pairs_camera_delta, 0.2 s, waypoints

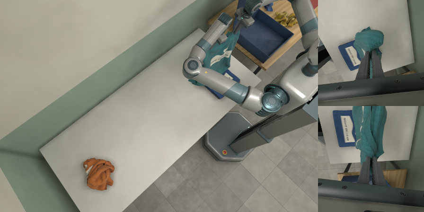R 543 -529 1418, -5 29 96, -53 -82 22, 7. L 357 -409 1376, -5 29 96, -53 -82 22, 7. Base. Camera 2425, -1 -35 -94

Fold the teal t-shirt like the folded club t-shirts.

R: position x=+2 y=+1 z=-9 rotation rx=+0.2 ry=+0.2 rz=+1.8 grip=-1 | L: position x=-3 y=-5 z=-7 rotation rx=+0.2 ry=+0.2 rz=+1.8 grip=-1 | base forward=+0 left=+0 turn_left=+0.0
